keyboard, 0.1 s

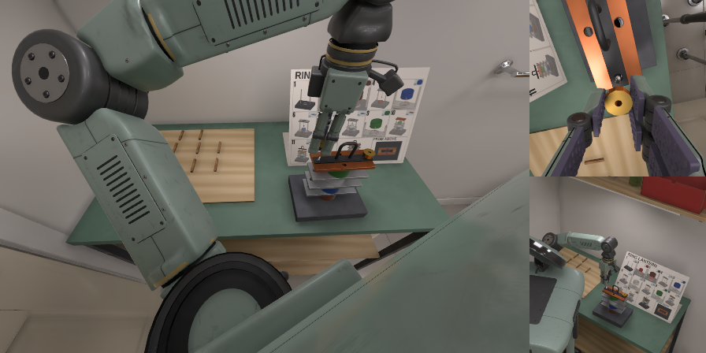R 118 247 287, 0 100 1, -20 1 -98, 23. Base. Head -27 52. Camera 480, 0 79 62, 100 0 0

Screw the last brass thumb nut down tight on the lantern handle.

> f1 w1 x10
